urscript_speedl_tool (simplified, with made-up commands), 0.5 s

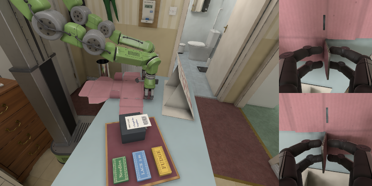R 87 525 655, 0 100 0, -3 0 100, 9, tips 18 -14 129, 18 11 128, -18 11 128, -18 -12 128. L 79 524 889, 0 100 0, -4 0 100, 12, tips 18 15 130, 18 -13 129, -18 -13 129, -18 13 129. Base. Camera 553, 4 61 79, 100 -6 0

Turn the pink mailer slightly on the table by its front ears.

right: speedl(in_tool([0.002, 0.000, -0.002, 0.00, 0.00, 0.00]), a=5)
right: rq_move(255)
right: set_thumb([0.000, 0.009, 0.004])
right: set_index([0.000, -0.002, 0.007])
right: set_middle([0.000, -0.002, 0.007])
right: set_ring([0.000, 0.004, 0.007])
left: speedl(in_tool([0.001, -0.001, 0.000, 0.00, 0.00, 0.00]), a=5)
left: rq_move(255)
left: set_thumb([0.000, -0.018, -0.001])
left: set_index([0.000, 0.018, 0.001])
left: set_middle([0.000, 0.019, 0.000])
left: set_ring([0.000, -0.017, 0.001])
set_base([0.000, 0.000, 0.000])
